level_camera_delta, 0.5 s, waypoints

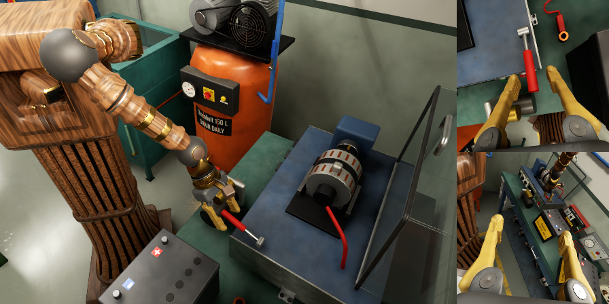R -558 450 409, 89 39 22, 34 -26 -91, 100. L 1 650 421, 39 88 -25, -54 0 -84, 48. Camera 1712, 0 70 71, 100 -1 0

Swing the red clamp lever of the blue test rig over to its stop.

R500500501500500500500 L484453513500500501512
